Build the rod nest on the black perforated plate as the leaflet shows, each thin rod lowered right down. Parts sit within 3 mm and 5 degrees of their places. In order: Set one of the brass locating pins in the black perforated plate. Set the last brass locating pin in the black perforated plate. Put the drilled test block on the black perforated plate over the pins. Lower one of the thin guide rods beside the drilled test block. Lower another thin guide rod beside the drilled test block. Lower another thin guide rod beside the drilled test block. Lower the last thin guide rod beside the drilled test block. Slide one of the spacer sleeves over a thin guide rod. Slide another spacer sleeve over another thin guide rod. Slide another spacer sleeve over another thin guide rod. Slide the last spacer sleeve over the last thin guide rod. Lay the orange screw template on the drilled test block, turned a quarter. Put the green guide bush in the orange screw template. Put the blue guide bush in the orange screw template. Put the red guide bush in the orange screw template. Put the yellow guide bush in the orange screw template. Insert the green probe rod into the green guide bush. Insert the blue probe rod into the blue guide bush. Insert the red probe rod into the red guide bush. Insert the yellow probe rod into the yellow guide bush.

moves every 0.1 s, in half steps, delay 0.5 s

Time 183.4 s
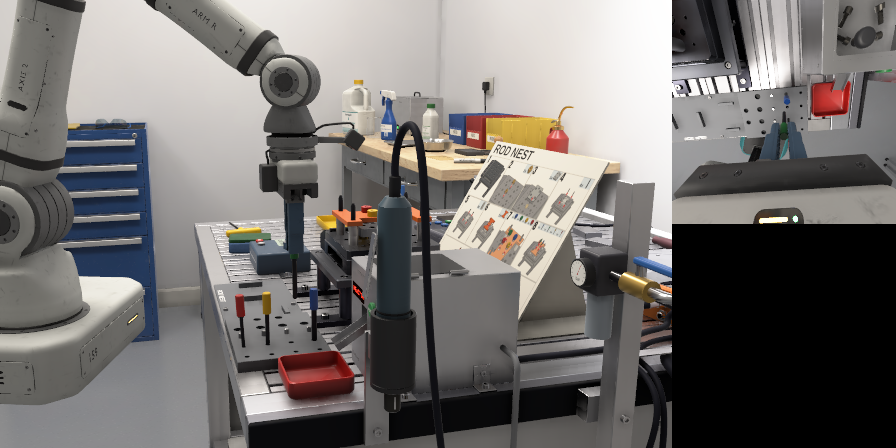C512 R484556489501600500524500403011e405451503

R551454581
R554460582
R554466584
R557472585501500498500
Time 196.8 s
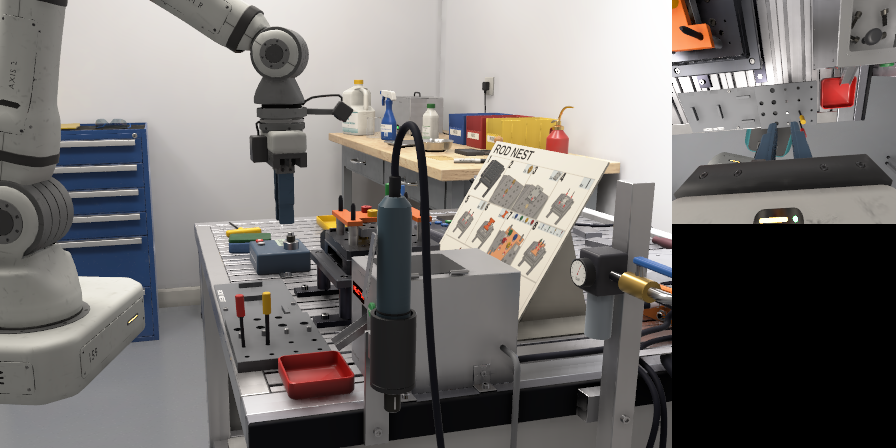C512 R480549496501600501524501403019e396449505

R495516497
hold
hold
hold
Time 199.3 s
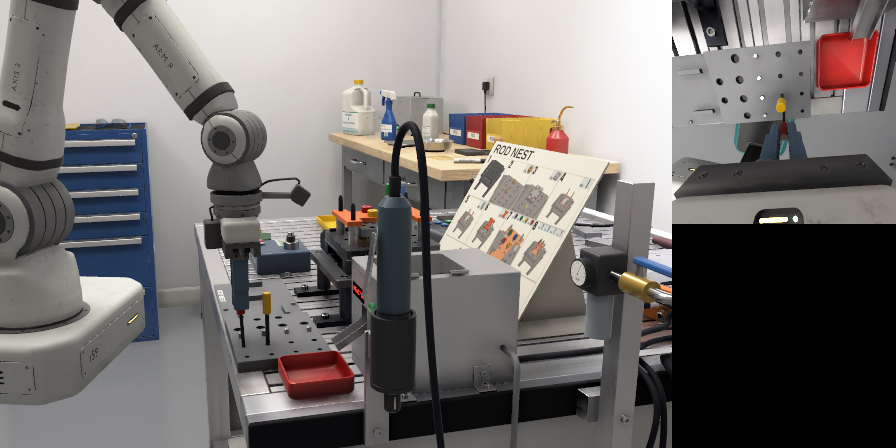C512 R464575481501600500524500403011e402450501

R553440570500500502500
R554444572
R555448571
R556450573500500502500
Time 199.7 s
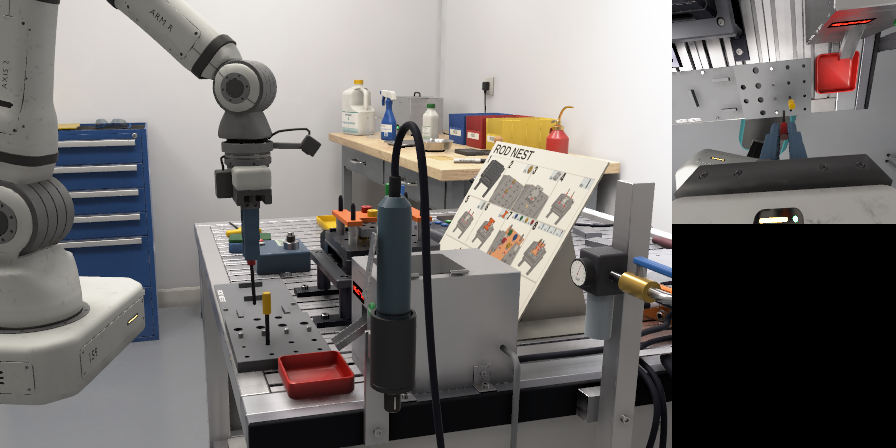C512 R469559488501600500524500403011e394448505

R556452575
R558456575
R556458575
R557462577502500501500
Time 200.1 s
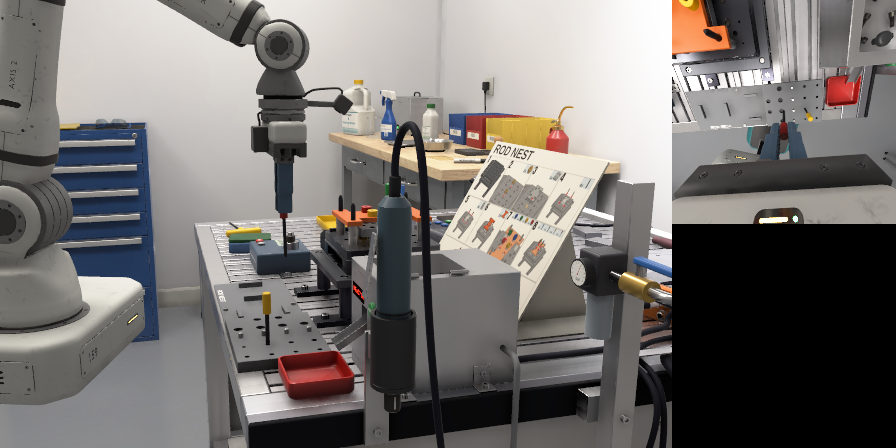C512 R480545503499600500524500403011e396449507

R559466579500500502500
R559476579
R556486575
R542504556
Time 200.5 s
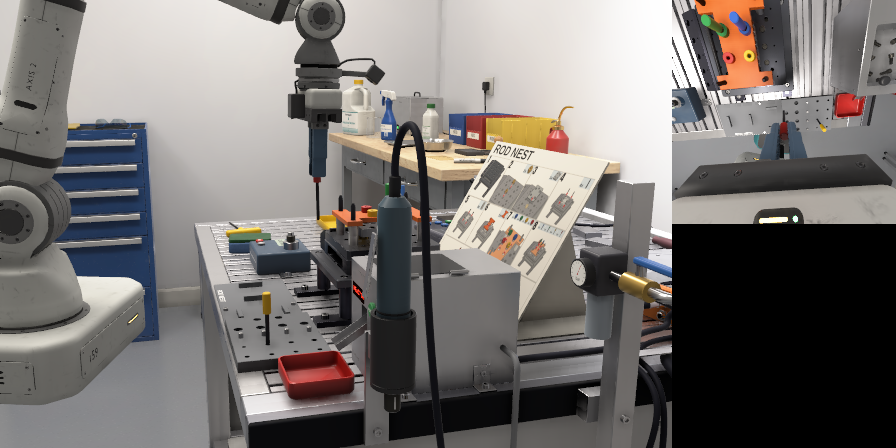C512 R493535519498600499524500403011e405451510

R524520533
R509516514502500500500
hold
hold
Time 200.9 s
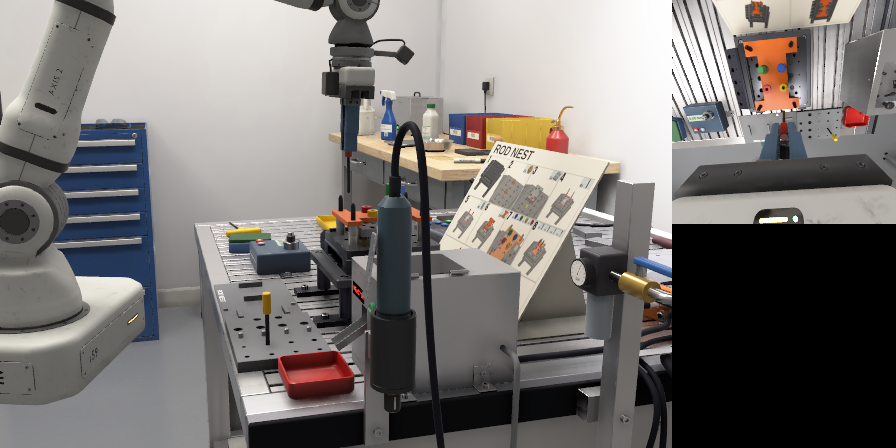C512 R505528535497600499524500403011e418455516

R500500498
R500502498
R500514498
R501526498
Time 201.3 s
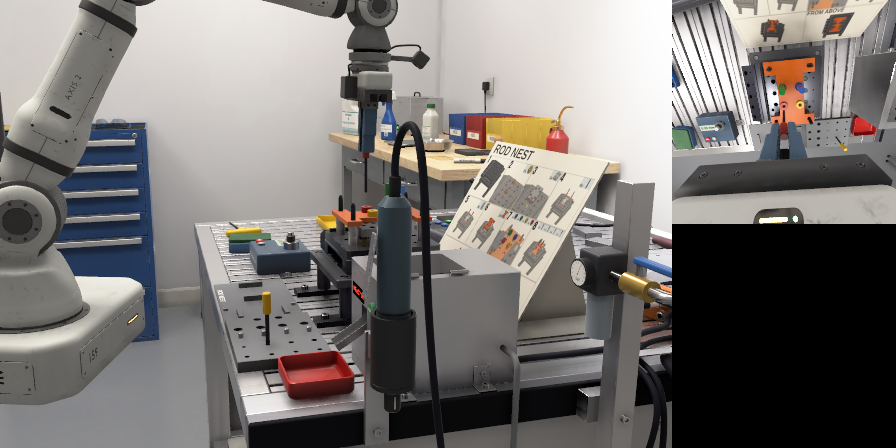C512 R512530544497600500524501403011e425459520

R502526500
R500518500
R498512500
R500510500
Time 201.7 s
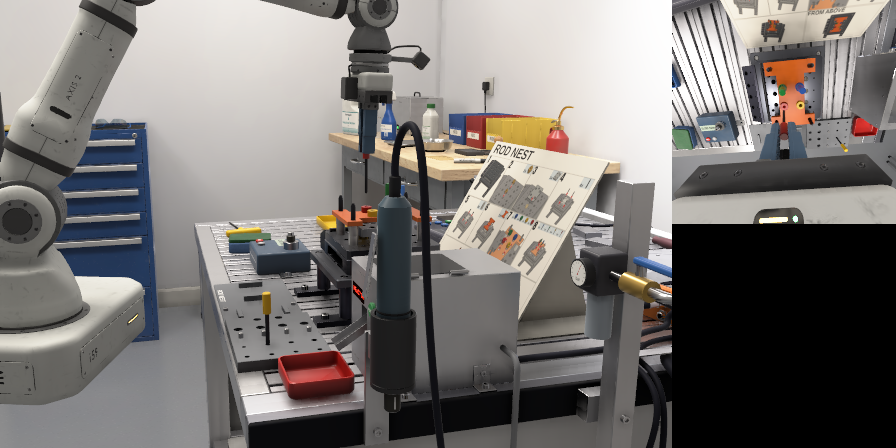C512 R512530544497600500524501403011e425459520

R500512500
R500516500
R500528500
R500540500
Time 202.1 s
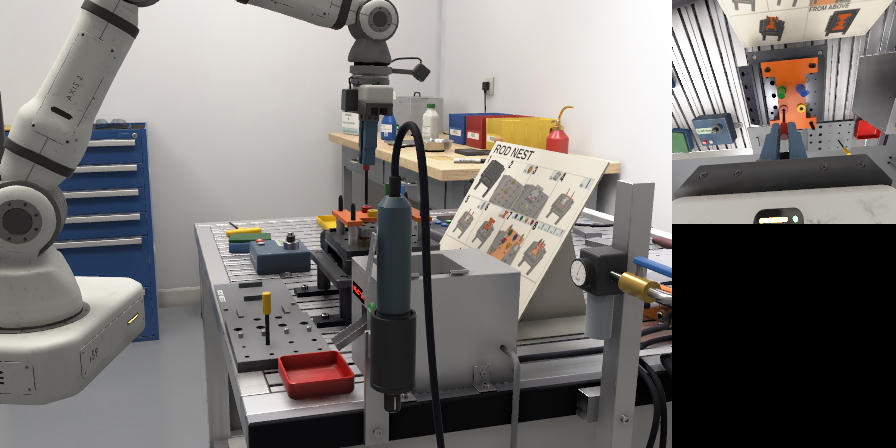C512 R512535544497600500524501403011e426459520

R500546500
R500544500
R500530500
R500516500
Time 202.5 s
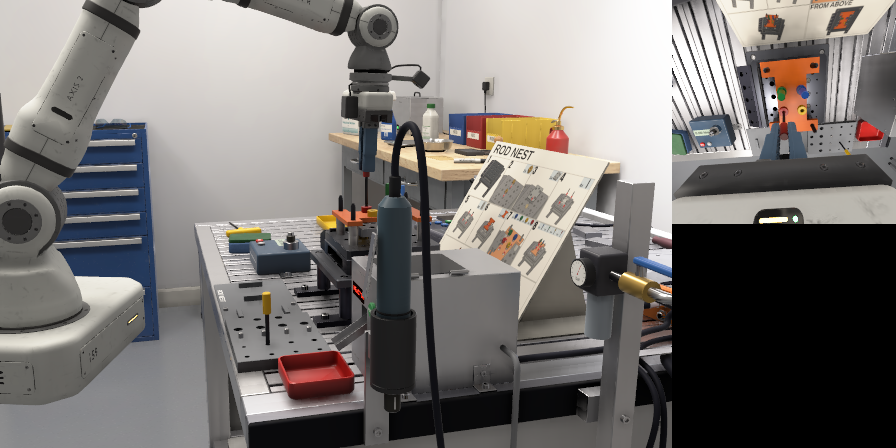C512 R512538544497600500524501403011e426459520

hold
hold
R500502500500500500510
R500502500500500500508
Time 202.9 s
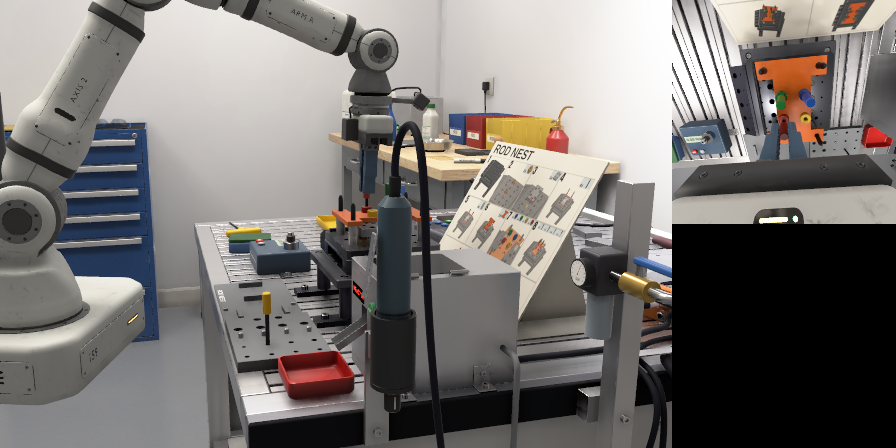C512 R512548544497600500524501403011e428461521

hold
hold
R498482499
R498454499
R491432488
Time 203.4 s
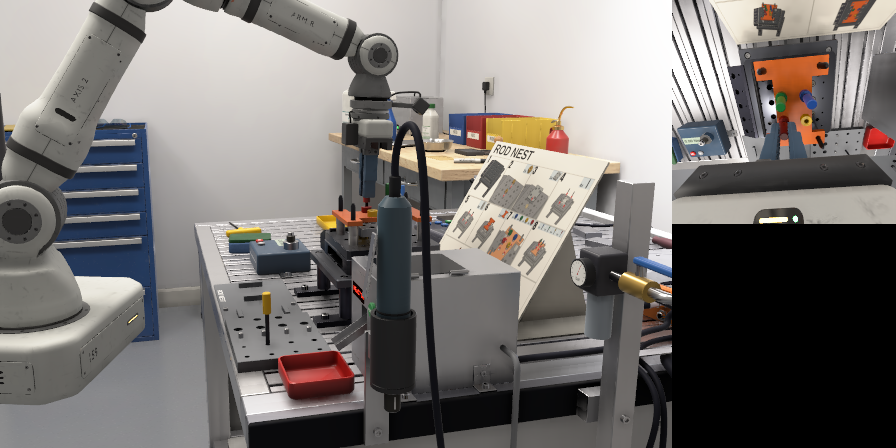C512 R512549544497600500524501403011e429461521

R477426464
R461444439
R449478419500500498500
R442510411
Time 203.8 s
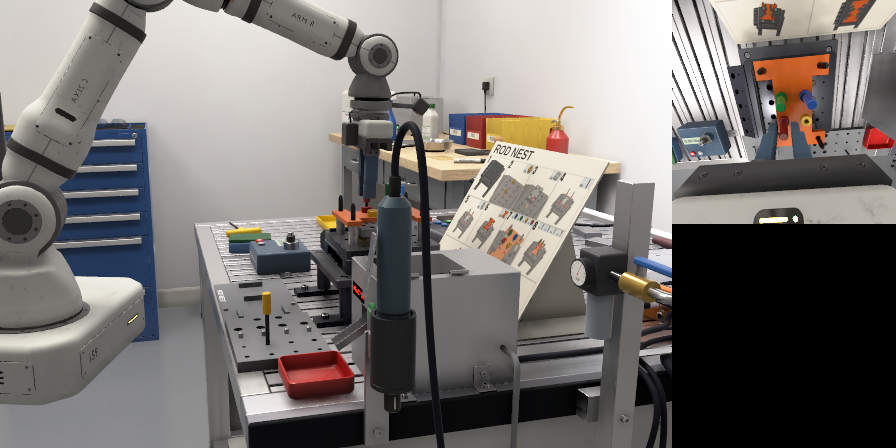C512 R512548544497600500524501403019e428461521

R442526409
R443536413500500500500
R445542414
R446548416500500498500
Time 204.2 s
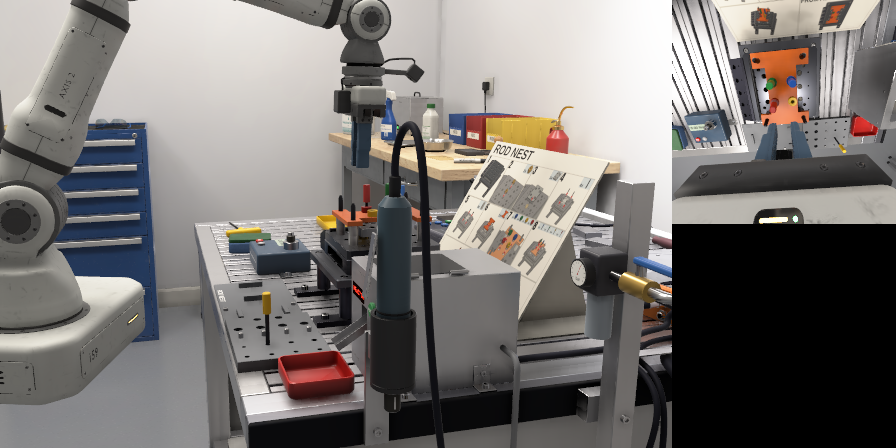C512 R507534536497600500524501403019e420456517

R448552418
R449556419
R451562423500500498500
R454566426
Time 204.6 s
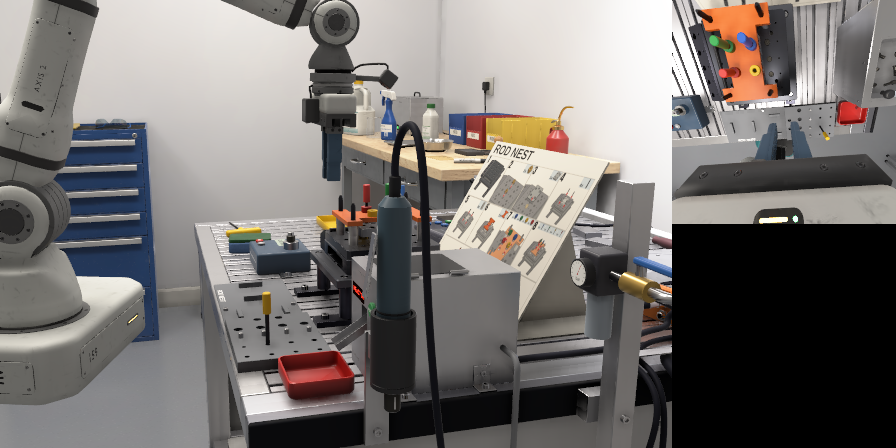C512 R495539517498600501524501403019e408451510

R458572432
R467568448
R480558468
R489538486
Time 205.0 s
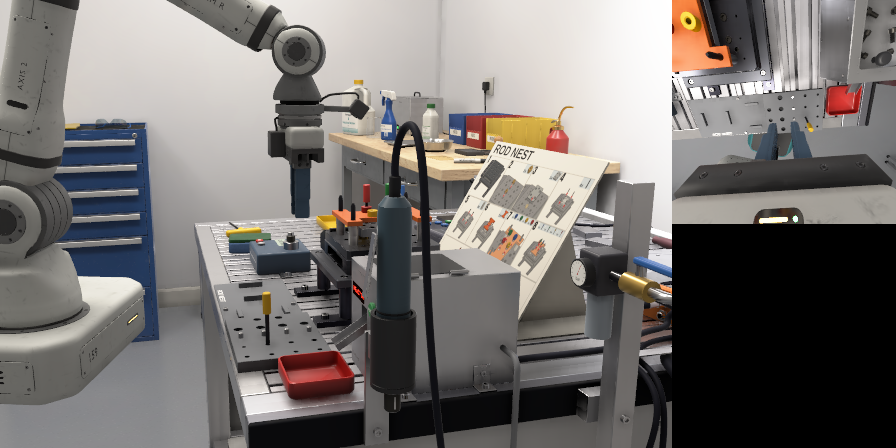C512 R484550500499600501524501403019e401450506

R497516495
hold
hold
hold
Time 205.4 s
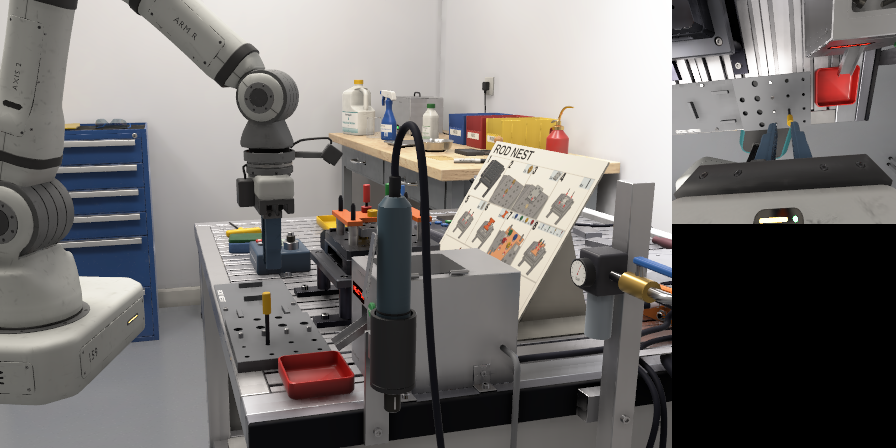C512 R475565485500600501524501403019e403450502

R500514500
R500526500
R500532500
R500528500
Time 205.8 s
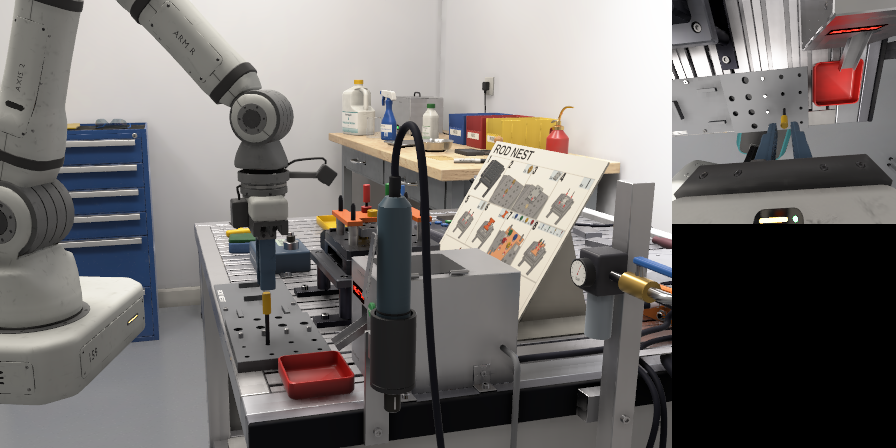C512 R473570483500600500524500403019e405451501

R498520500
R500512500
hold
hold
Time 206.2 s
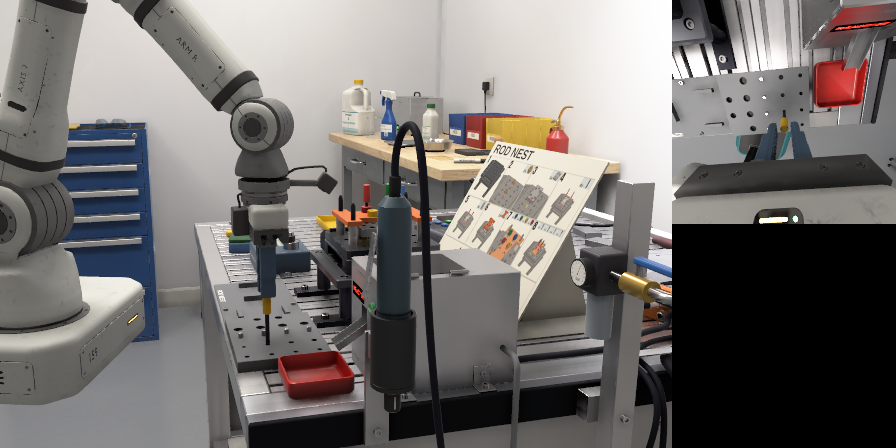C512 R473573483500600500524500403019e407451501

R500500500500500500481
hold
hold
hold
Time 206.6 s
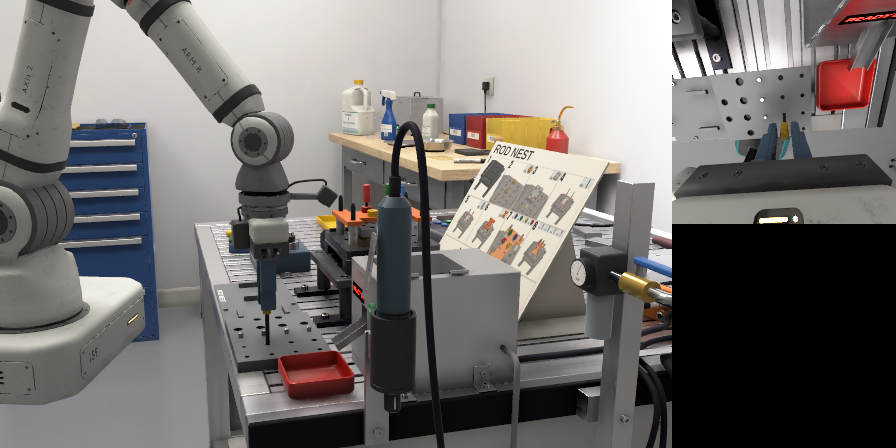C512 R473577483500600500524500403019e410452500

R498494500
R500468500
R503438503
R509416512
R518404525
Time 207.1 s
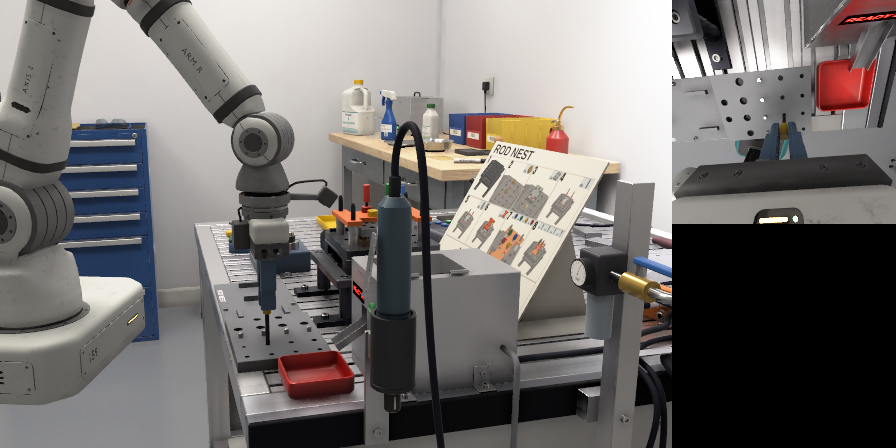C512 R473578483500600500524500403011e411453500

R529404536
R537408547
R544418556
R549426563
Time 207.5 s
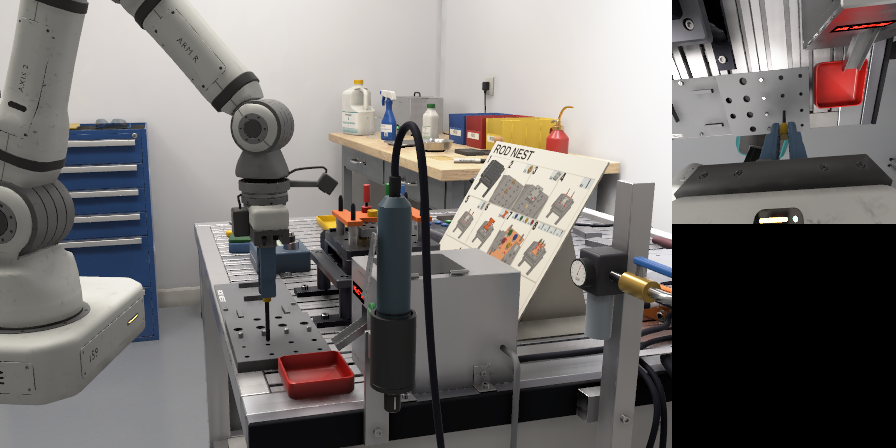C512 R474571484501600500524500403011e406451501

R553434568
R555440571
R558446575
R561452576
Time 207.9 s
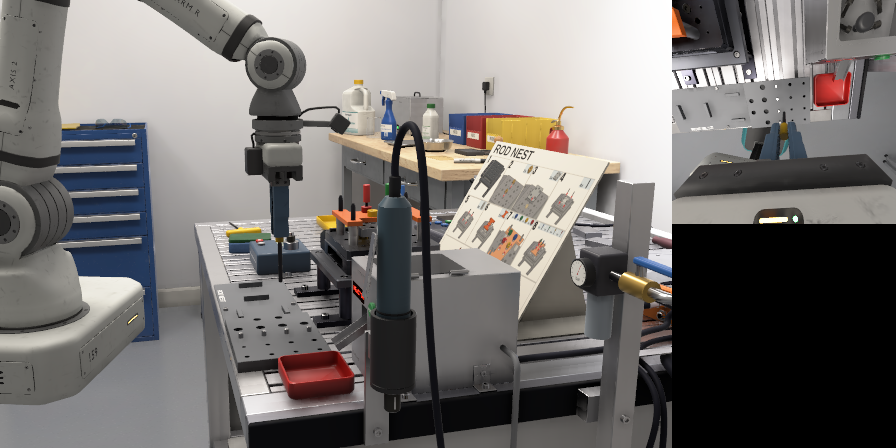C512 R479551491500600500524500403011e398449505

R563460578
R564468580
R564482582
R561496578
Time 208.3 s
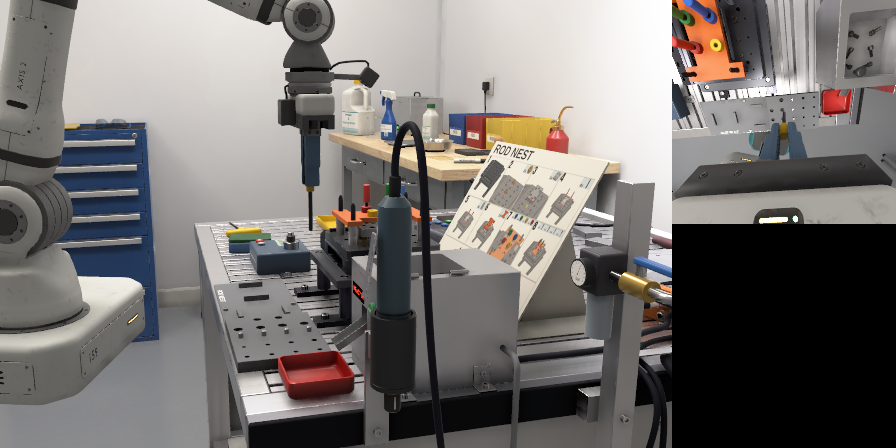C512 R490536505500600500524500403011e402450507

R544514556
R526526531
R509520512
hold
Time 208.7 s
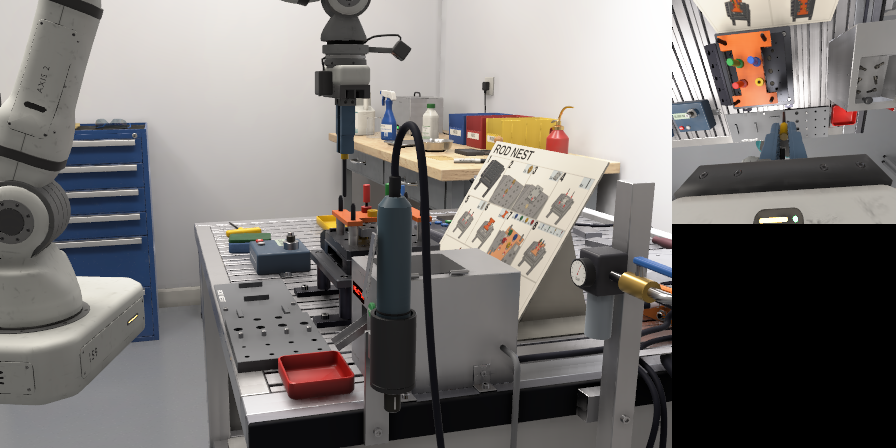C512 R502528520500600500524500403011e413453512

hold
hold
R500514500
R500528500
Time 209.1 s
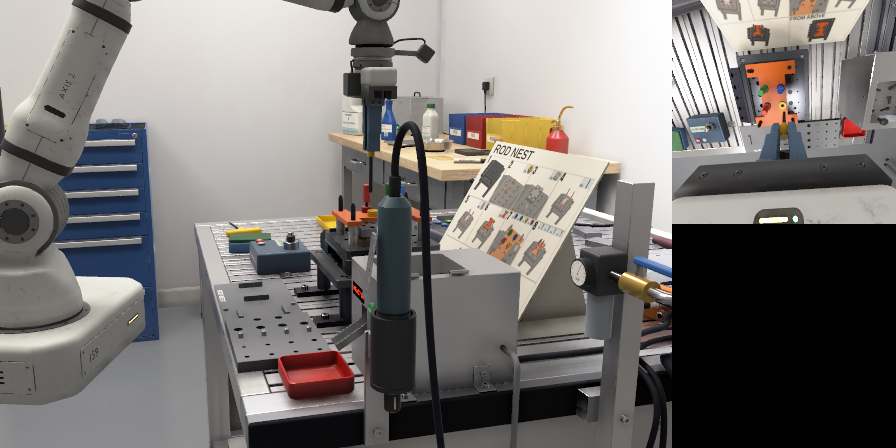C512 R514529534500600501524501403011e423458516

R500528500
R500518500
R500512500
R500510500
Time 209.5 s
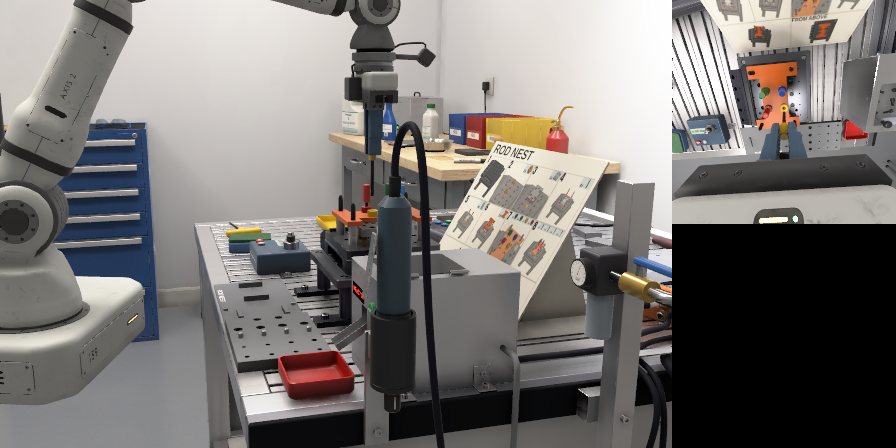C512 R514530535500600501524501403011e424458517

R500510500
R500514500
R500528500
R500540500
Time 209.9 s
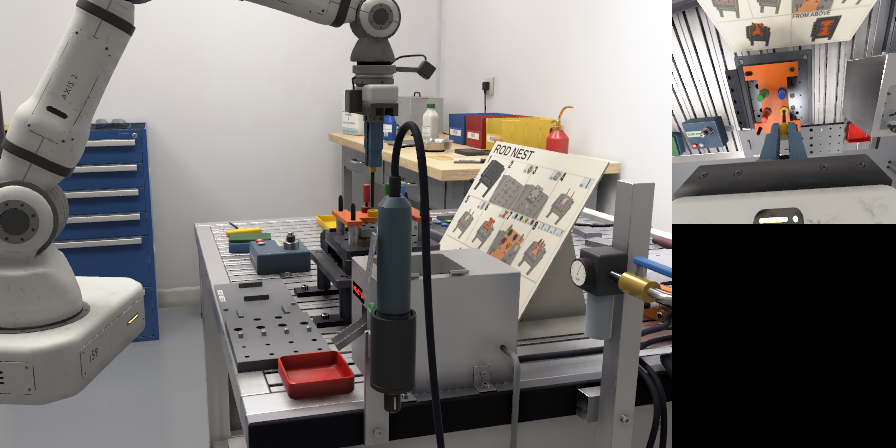C512 R514535535500600501524501403011e425458517

R500546500
R500544500
R500532500
R500516500
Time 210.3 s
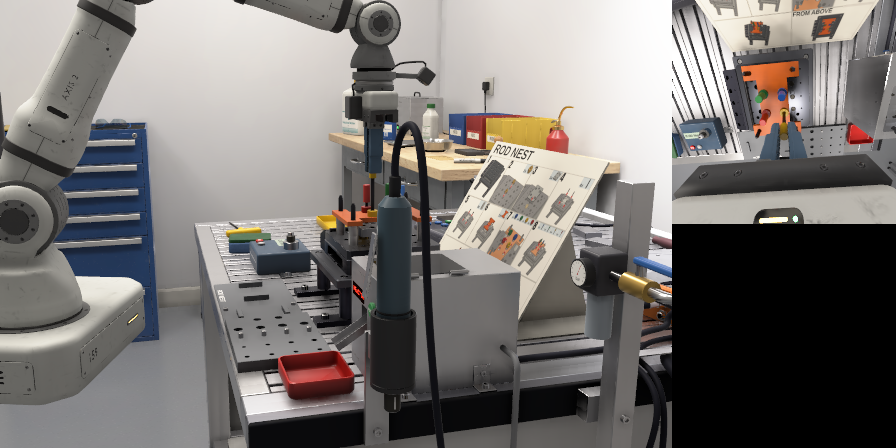C512 R514538535500600501524501403011e425459517

hold
hold
R500502500500500500510
R500502500500500500508
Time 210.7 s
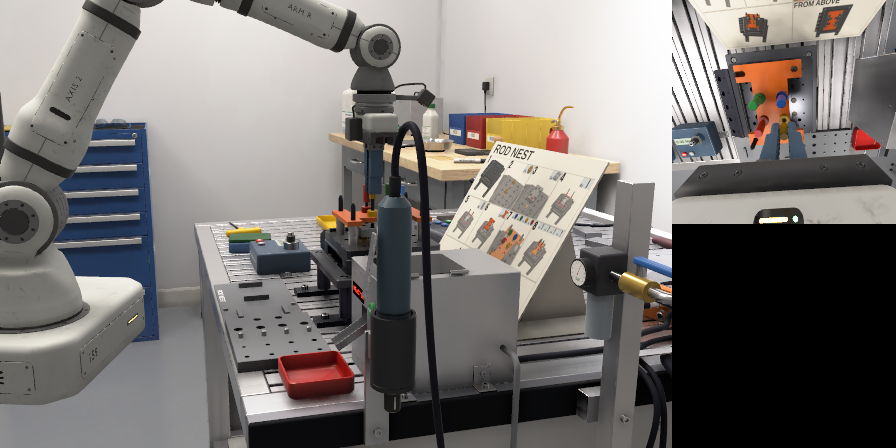C512 R514546535500600501524501403011e427460517

hold
R500498500
R498482500
R498454500
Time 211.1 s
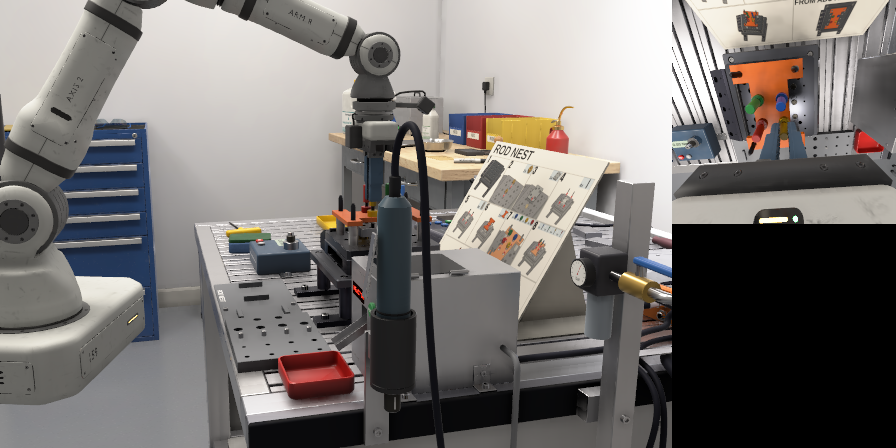C512 R514549535500600501524501403011e428460517

R490428502
R476414510
R466420514500500500540
R466440514500500500540
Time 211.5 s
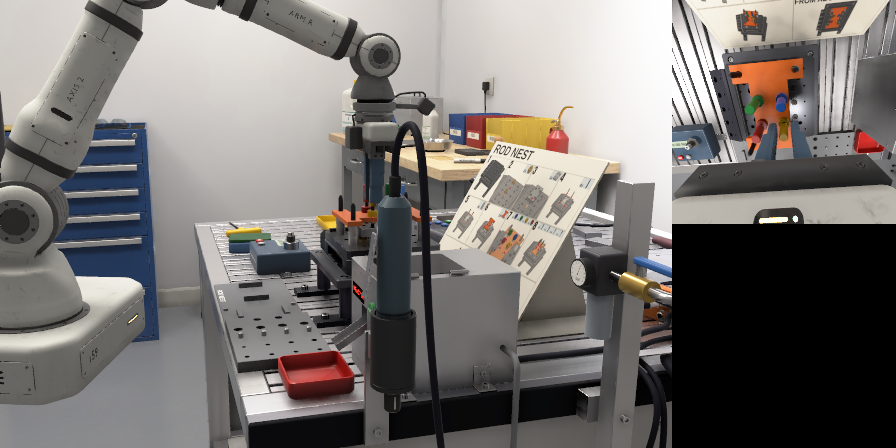C512 R514549535500600501524501403019e428460517

R478466509500500500540
R491486504500500500540
R498498500500500500540
R500500500500500500540
